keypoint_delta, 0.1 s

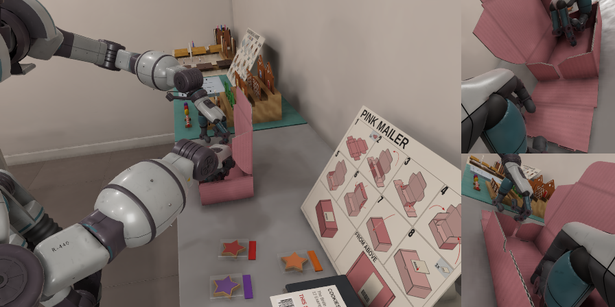R -73 552 934, 8 94 34, 43 -34 83, 0, tips 30 54 100, 26 60 153, 8 54 93. L -102 556 1195, 3 100 -8, -75 8 65, 28, tips 24 -25 134, 24 -92 136, 8 -54 93. Base. Camera 571, -4 45 89, 100 9 0

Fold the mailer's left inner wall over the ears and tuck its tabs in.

R500517502499501495499502495t499500501i500502501m500500500 L497511504514500498508498506t500499500i500502500m500500499 B500500500
